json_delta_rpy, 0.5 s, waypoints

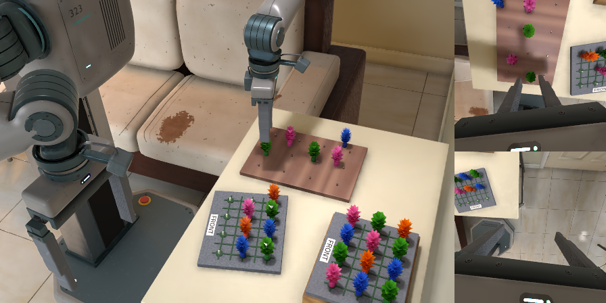R 488 -457 272, 0 0 -100, 0 -100 0, 128. L 498 90 90, 0 0 -100, 34 -94 0, 42. Base. Camera 923 -758 867, -40 63 -66, 87 48 -7

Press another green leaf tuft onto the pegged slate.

{"right": {"position": {"x": 0.2, "y": -0.2, "z": -0.4}}, "left": {"position": {"x": 0.0, "y": -2.1, "z": -47.3}}, "base": {"forward": 0.1, "left": -0.1, "turn_left": 0.0}}
